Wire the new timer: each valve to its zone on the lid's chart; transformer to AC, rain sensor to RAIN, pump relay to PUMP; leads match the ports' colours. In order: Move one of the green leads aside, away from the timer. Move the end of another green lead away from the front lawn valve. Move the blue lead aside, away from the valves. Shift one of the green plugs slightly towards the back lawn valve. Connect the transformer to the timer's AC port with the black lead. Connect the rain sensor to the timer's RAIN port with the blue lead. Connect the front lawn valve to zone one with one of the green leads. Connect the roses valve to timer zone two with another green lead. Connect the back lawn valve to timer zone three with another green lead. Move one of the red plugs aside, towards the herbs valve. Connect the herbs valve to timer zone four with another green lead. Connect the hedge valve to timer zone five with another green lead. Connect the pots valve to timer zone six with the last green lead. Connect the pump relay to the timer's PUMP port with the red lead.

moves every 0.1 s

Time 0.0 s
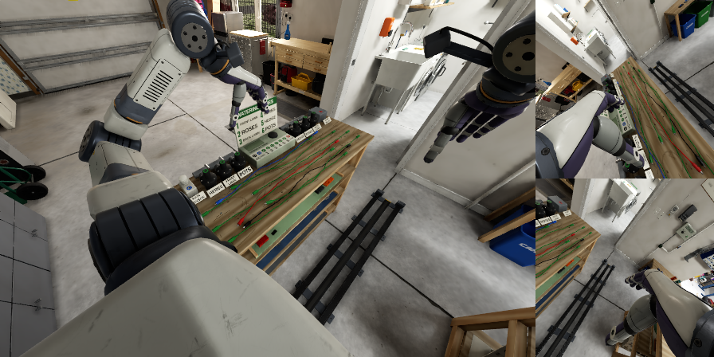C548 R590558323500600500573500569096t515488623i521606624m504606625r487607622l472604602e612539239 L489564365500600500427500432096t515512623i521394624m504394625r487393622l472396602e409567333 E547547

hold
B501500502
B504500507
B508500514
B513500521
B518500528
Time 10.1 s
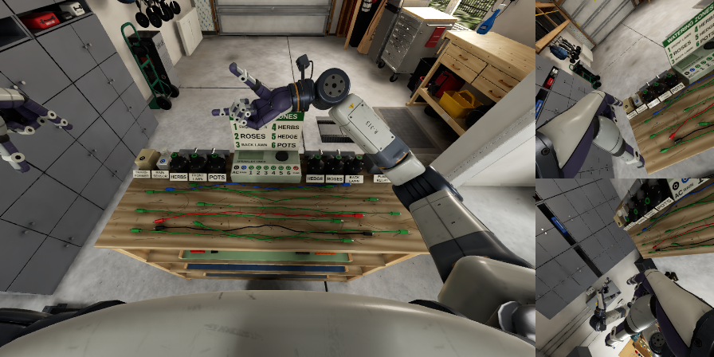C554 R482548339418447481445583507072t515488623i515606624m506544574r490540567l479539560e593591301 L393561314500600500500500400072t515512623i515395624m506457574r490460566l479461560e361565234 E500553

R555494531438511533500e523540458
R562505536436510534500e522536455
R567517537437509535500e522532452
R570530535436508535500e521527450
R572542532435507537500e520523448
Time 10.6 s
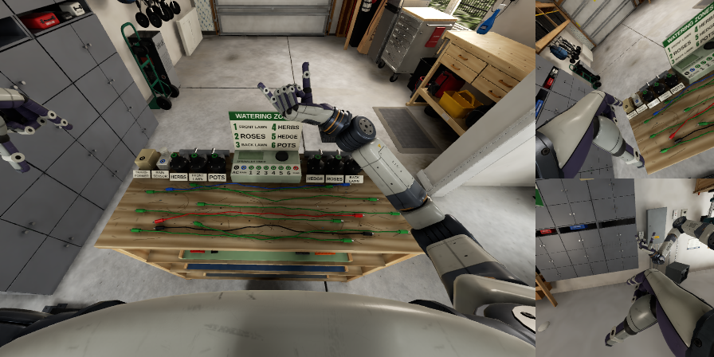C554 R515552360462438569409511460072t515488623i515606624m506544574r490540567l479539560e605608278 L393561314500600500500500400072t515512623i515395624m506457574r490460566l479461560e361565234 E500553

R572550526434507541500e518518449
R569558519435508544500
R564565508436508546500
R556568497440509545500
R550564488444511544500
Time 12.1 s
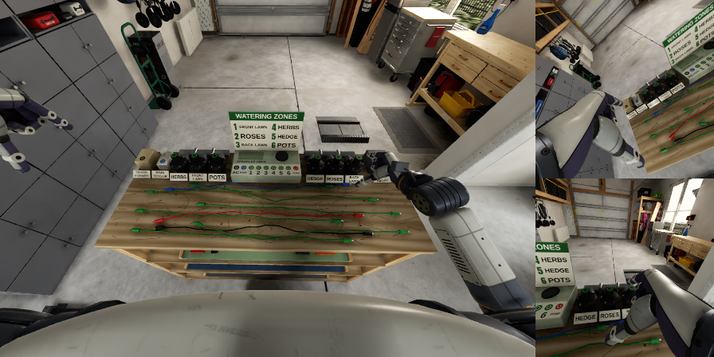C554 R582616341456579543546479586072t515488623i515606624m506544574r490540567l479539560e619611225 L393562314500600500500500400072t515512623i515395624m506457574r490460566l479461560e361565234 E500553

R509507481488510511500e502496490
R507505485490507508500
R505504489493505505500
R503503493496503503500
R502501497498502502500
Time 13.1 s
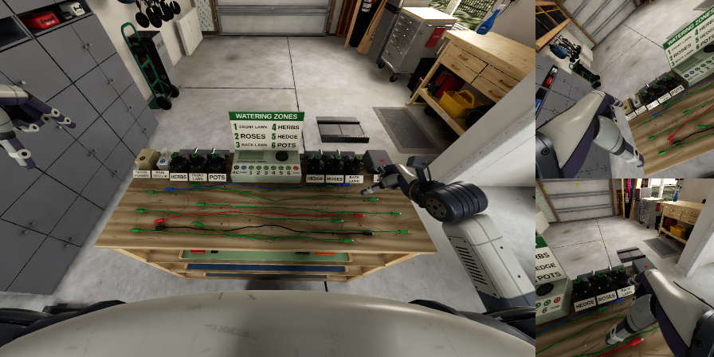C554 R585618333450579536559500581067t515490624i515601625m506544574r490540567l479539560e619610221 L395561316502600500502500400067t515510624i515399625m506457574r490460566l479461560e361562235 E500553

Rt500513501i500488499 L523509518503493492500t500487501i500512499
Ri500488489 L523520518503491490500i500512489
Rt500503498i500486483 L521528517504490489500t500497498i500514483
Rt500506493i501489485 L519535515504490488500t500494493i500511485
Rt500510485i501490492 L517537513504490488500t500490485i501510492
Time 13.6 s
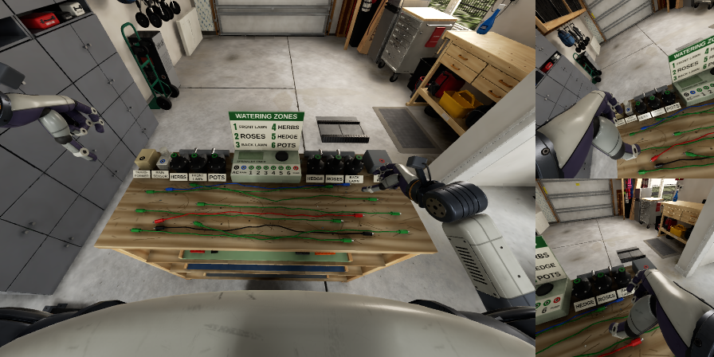C554 R585618333450579536559500581040t515505623i516578610m506544574r490540567l479539560e619610221 L407571325519598507518504402040t515495623i516422610m506457574r490460566l479461560e360562235 E500553

Rt500510484i501490498 L515538511504490489500t500490484i501510498
Rt500510488i501489500 L514539510504490489500t501490488i502511500
Rt501510494i500495500 L513540509504490488500t501490495i501505500e503515490
Rt502511498i501496500 L511540509504490488500t501489498i500504500
Rt501507500i500499500 L510541509504490489500t501493500i500501500
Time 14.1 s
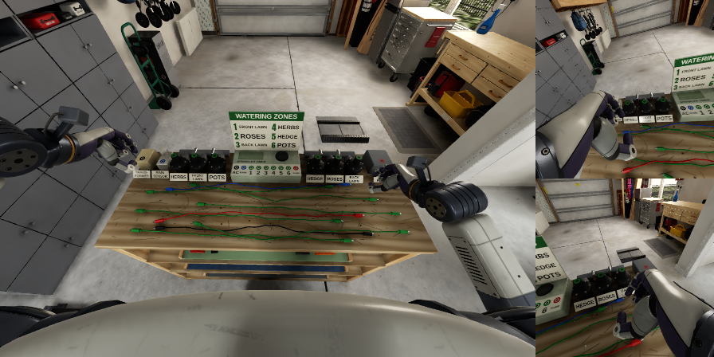C554 R585618333450579536559500581017t517523606i517567608m506543574r490540567l479539560e619610221 L415591330536591518536505407017t517477607i518434608m506457574r490460566l479461560e362570231 E500553

Rt500504499i501492497m500500499r500500498l500501498 L510542508504490489500t500496498i501508497m500500499r500500498l500500499
Rt500499500i500499500m500500501r500500499l500501500 L510540507503490489500t500501500i500501500m500500501r499500500l500501500
Rt500502500m500500501 L509537506503490490500t500498500m500500501r499500500
Rt501503500i500501501l500500501 L507532506503491491500t501497500i500500501m500500501r500500501l500500501
Rt501511496i502490495m500500498r500500499l500500499 L506529505503493492500t501488496i502511495m500500498r500500498l500499498e506521497
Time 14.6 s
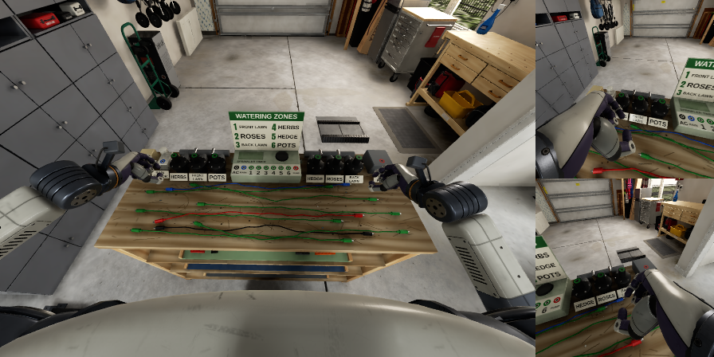C554 R585618333450579536559500581011t517528607i518564608m506543574r490540566l479540560e619610221 L420611335548582531552502415011t517472607i518436608m506457574r490460566l479461560e364577229 E500553

Rt501502500i500501500m500501500r500500501l500499500 L504524504502495495500t500498500i500499500m500499500r501500500l500499500
Rt500499501i499503501m500500501 L503518502501497497500t500501501
Rm500500501r500500501 L503510501m500500501r500500501
hold
hold
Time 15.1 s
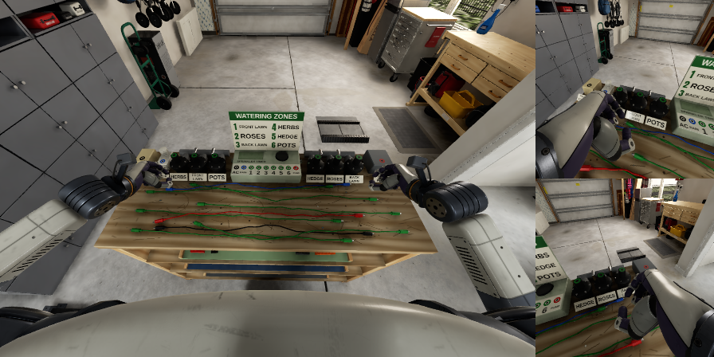C554 R585618333450579536559500581009t518530606i518564608m506543575r490540566l478539560e619610221 L422618336551579535556500417009t517470606i518435608m506456574r490460566l478460559e366584228 E500553

hold
R507501495498498494500 L504502494499503507500
R515503489496496488500 L509504489498506513500
R519504486495495484500 L511504486498508517500
R519505486494494483500 L511505487498508518500
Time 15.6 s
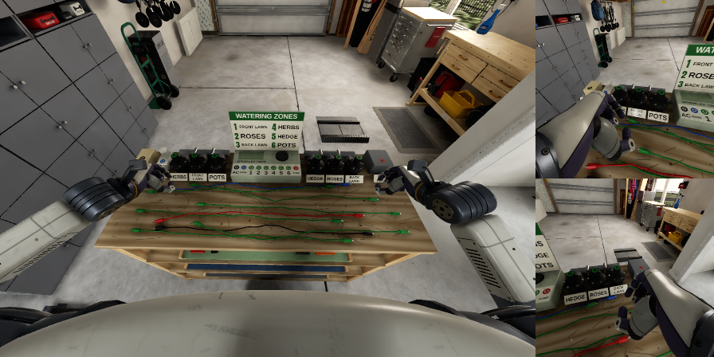C554 R590620330460586531555496584010t517529607i518565608m506543574r490540566l478539560e623605219 L424620332541586530550506413010t517471607i518435608m506457574r490460566l478460560e365582230 E500553

R518504487494494482500 L511506488498509519500
R517505488494494482500e514477496 L510507489497509518500
R517506488494495482500e513478496 L509507488497508518500
R518506488494495482500 L510508488498508518500
R518507488494494482500 L510509488498509518500
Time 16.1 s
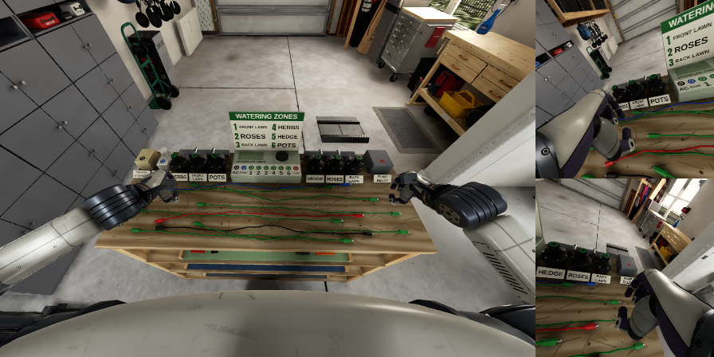C554 R600623323487598518544489589010t517529607i518565608m506543574r490540566l478539560e630595217 L429624326514596522532517407010t517471607i518435608m506457574r490460566l478460560e367585236 E500553

R517507488494494482500 L510509490497509518500
R516508488494495483500 L509510490497508518500
R516509488494495483500 L509511491498508518500
R516510489494494483500 L508512491498508518500
R515511488494494482500 L508513491498509519500
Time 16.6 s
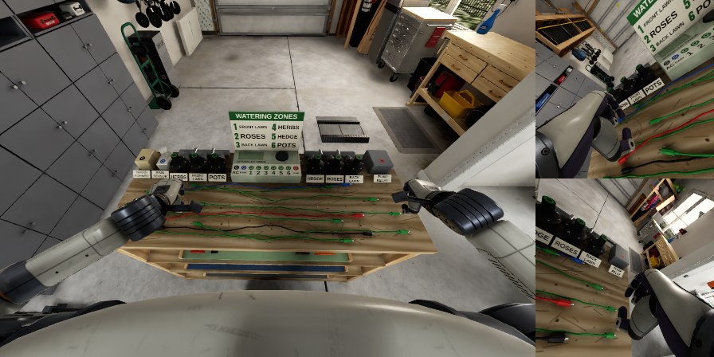C554 R609627317513599509532487594010t517529607i518565608m506543574r490540566l478539560e633588215 L432629321489598518514520403010t517471607i518435608m506457574r490460566l478460560e372595241 E500553

R515512489494494482500 L508513491497509519500
R514513489494494482500e505488500 L507514492497508518500
R514515490494494482500e505488503 L506515493498508518500
R513515491495495482500e505490504 L506515494498508518500
R512517491495495482500 L506516495498508518500
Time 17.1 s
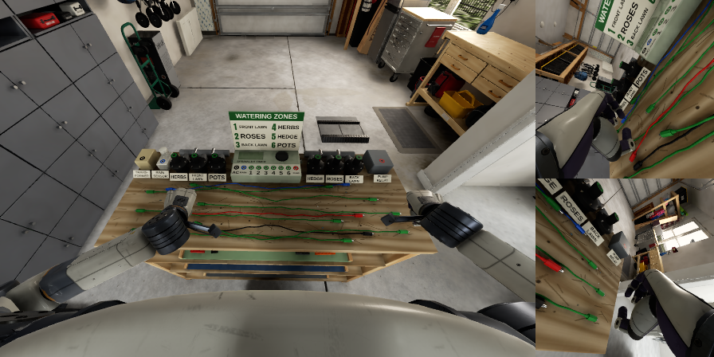C554 R618634311546589501517490598010t517529607i518565608m506543574r490540566l478539560e635582215 L434636316457589519491516402010t517471607i518435608m506457574r490460566l478460560e378604245 E500553

R510518492494495483500 L505516496498508518500
R509519494494494483500 L504517496497509518500
R508520495494494483500 L503517497497509518500
R507522495494495482500 L503517497498508518500
R505523496495495483500 L503517497498508518500e508507506
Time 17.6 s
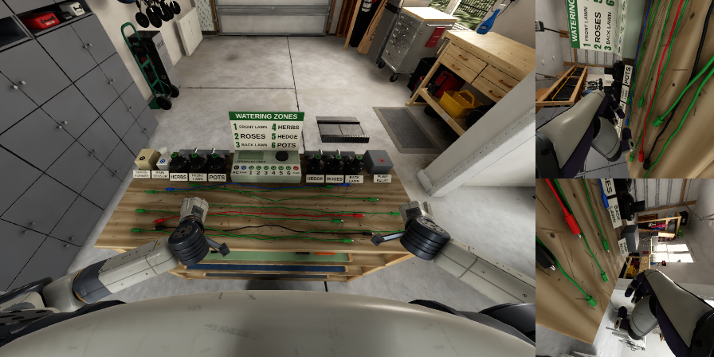C554 R624643307571570499505497600010t517529607i518565608m506543574r490540566l478539560e636583219 L435644315434572524472506404010t517471607i518435608m506457574r490460566l478460560e384610247 E500553

R502524497496496488500 L502520498498506514500
R501522498498498494500 L501520499499504509500
R500514499499499498500 L500514499499502504500
hold
L500501500
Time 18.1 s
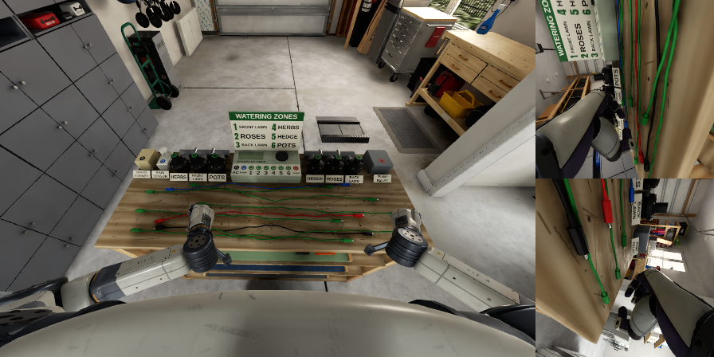C554 R625651306579561499501500600010t517529607i518565608m506543574r490540566l478539560e633591219 L436651314426562527466500406010t517471607i518435608m506457574r490460566l478460560e386612248 E500553

R500500500
R500501500 L500501500
R501508500 L500508500
R501515501501500501500 L500515500
R501518501e495509500 L501518499
R501518500 L501517500
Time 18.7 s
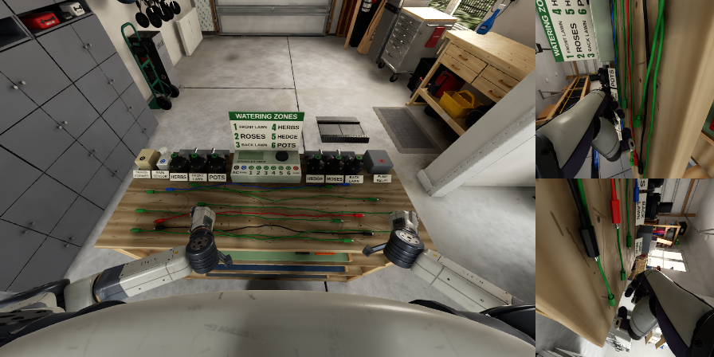C554 R625655307579562499501500600010t517529607i518565608m506543574r490540566l478539560e631593219 L436655314426562527466500406010t517471607i518435608m506457574r490460566l478460560e387613247 E500553

R501515500 L500515500
R500512500 L500511501
R499509500 L501506503
R500508500t500505500i501495500 L502503505
R500507500 L503501509
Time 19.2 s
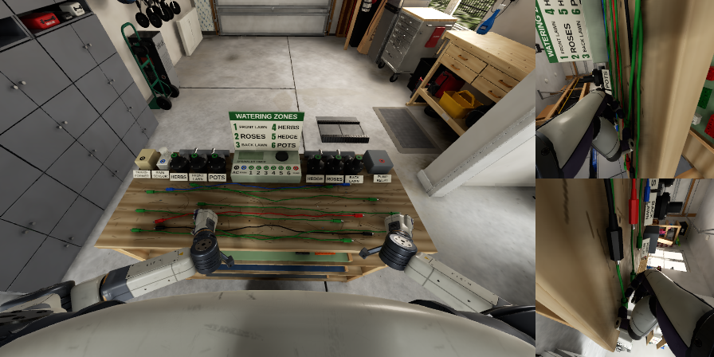C554 R626662306579562500501500600009t517529607i518564608m506543574r490540566l478539560e629597219 L436661315426562527466500406010t517471607i518435608m506457574r490460566l478460560e388615247 E500553

R500506500i500495500 L504501511
Ri501495500 L503502509
R500506498i501495500 L502504504t500495500i500505500
Rt501502500i501495500 L501506500
Rt501503497i501494497r500500499 L500507498
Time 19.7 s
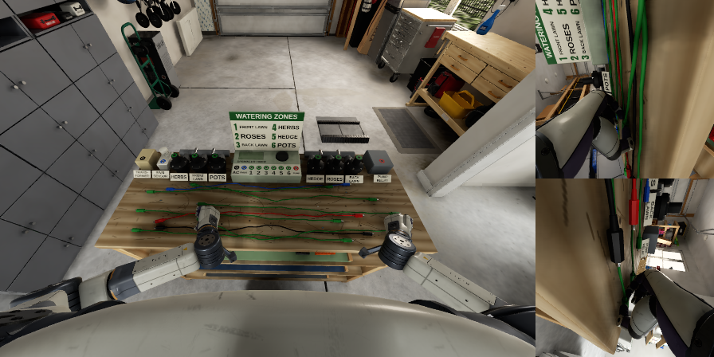C553 R626662307579561500501498600003t517534607i518561608m506543574r490540566l478539560e629598219 L437662319426562527466500406005t517467607i518437608m506457574r490460566l478460560e390616249 E500553

Rt503515491i504484490m500500497r500500497l501501498 Li501505500
Rt504524483i506475481 Lt500499500i500501500
Rt505526481i507473479m500500497r500500497l501501497 L499506497t500499500
Rt505527481m500500497r500500497 Lt500497497i501507497
Rm500500497r500500497l501500498 Lt502486491i504518490m500500497r500499498l501500498
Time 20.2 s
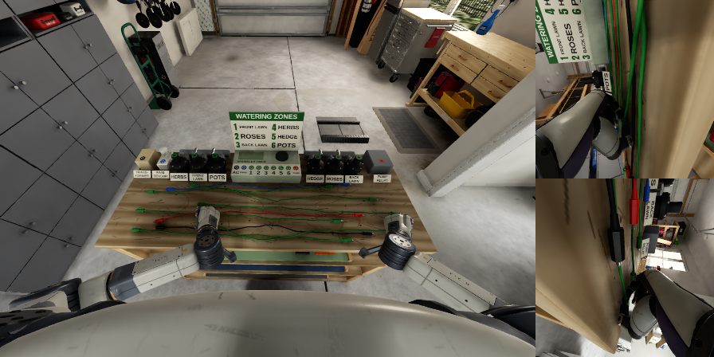C553 R626662307579562500501498600001t517536605i518561607m506543570r490540563l479540557e629598219 L437662319427562528466502406003t517464606i518436608m506457574r490460566l478460560e390616249 E500553

Ri507472479m500500497r500500497l500500498 Lt504477483i506527482r500500497
Ri507472478m500500497r500500497l500500498 Lt504476483i507528480m500500497l501500497
Lm500500497r500500497
Rm500500497r500501497l500501498 Li507528479m500500497r500500497l500500498
Lt504476482i507529479m500500497r500500497l500500498
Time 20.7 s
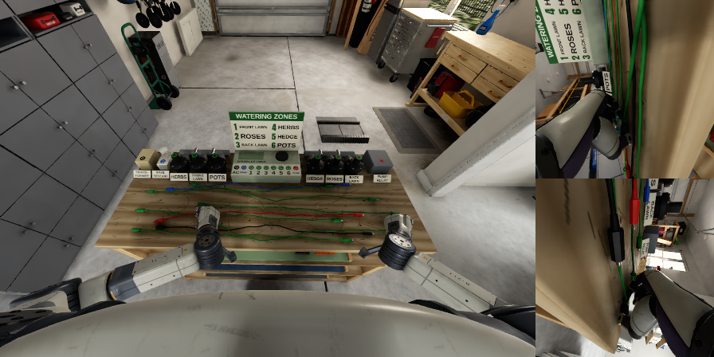C553 R626662307579562500501498600001t517536606i518561608m506543566r490540559l479540554e629598219 L437662319427562528466502406000t518462605i518437608m506457570r490460562l479460556e390616249 E500553

R500505498 L499505497m500500497r500500497l500500498
R500498498m500501498r500501499l500501498 L499498497
R500489498 L499489497t504476481i507530478m500500497r500499497l500499498e495495503
R500476498 L498477497e494493504
R499467498t503523483i506475482m500501499r499501499 L498468496500499500500e494493505
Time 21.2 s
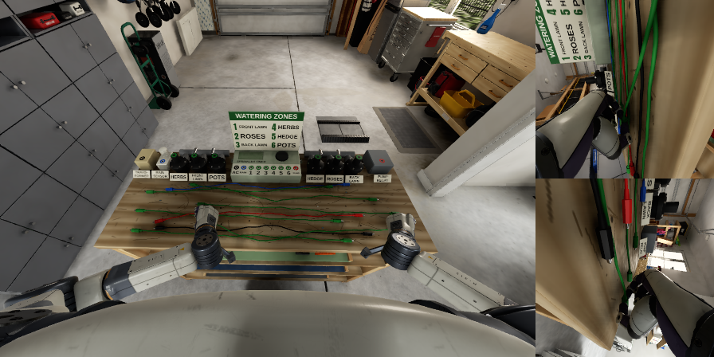C554 R625657306579562500501499600001t519536606i518560608m506544563r490541557l478542551e631594218 L437657317426562527466500406000t518461605i518437608m506457565r490459558l478459553e388614249 E500553

R497463496t501519486i505478485m500501498r500501498l500501498 L497464493500495500500m500499498r500499499l500499498e497496504
R495463495t500515490i504481489m500501498 L495463489500491500500e502500504
R494469492t499512493i503485492r500501498 L494468484500487501500e509508499
R493479490499501500500t500516490i504483490r499502500l500500501 L492479481500483501500i507530477m500499499r499499499e517518490
R492494487t500513492i503486492m500500501r499501500 L491495478500482501500e522523478
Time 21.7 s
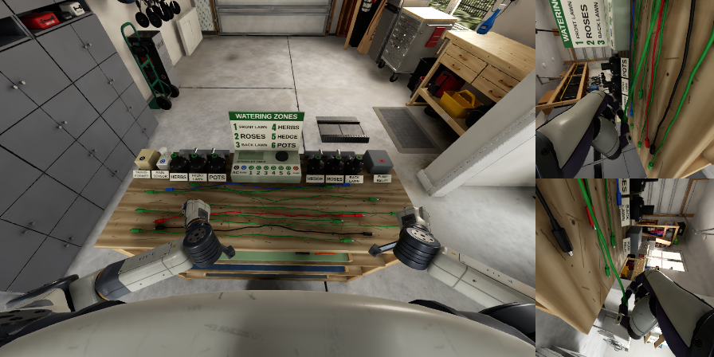C554 R623641303578562499501500600002t518535607i518559608m506546561r490543554l478543549e636582220 L434641311423562514482500402000t518461605i518437608m506455563r490458557l478458551e391617249 E500553

R491509487500501500500i503486491 L491509476500484500500e521522467
R492525487 L492524478500490501500e516516460
R495533489 L493533482500495501500e512511458
R497536491 L494536487e511507460
R499534494 L496534491e508504470
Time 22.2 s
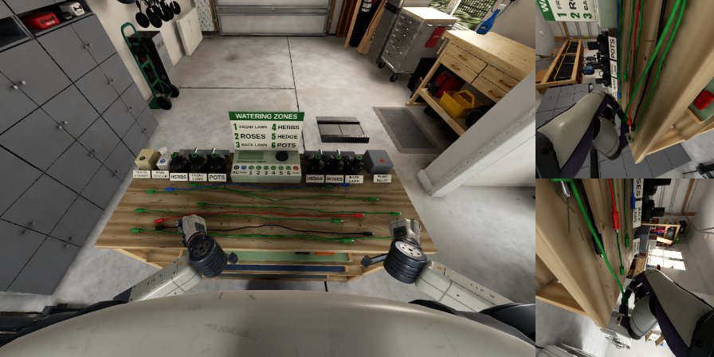C554 R620653297579562499502500600002t518535606i519559608m506546562r489543555l477543550e632590215 L430652300421562501499500400000t518461605i518437608m506455562r490458556l478458551e399624230 E500553

R500529496 L498529495e504501483
R501523497 L498523497
R501513498 L499514499
R500505499
Rt501514492i503485491r500500501
